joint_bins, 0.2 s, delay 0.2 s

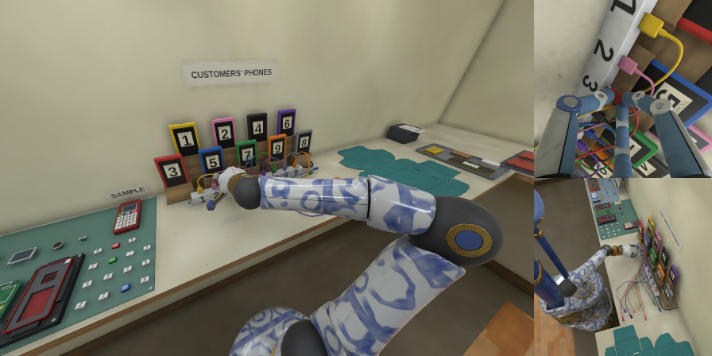R joints -80 -39 -51 131 -96 43 81, 529 15 69, 91 1 -42, 42 -1 91, 10, tips 0 -22 146, 8 3 146, -8 3 146. Torso joints 196. Base. Head -26 35. Camera 19 112 418, 74 -36 -57, -44 -90 0

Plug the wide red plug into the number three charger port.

128 128 127 128 127 128 129 0 128 128 128 128 128 128 128 128 128 128 128 128 128 128 128
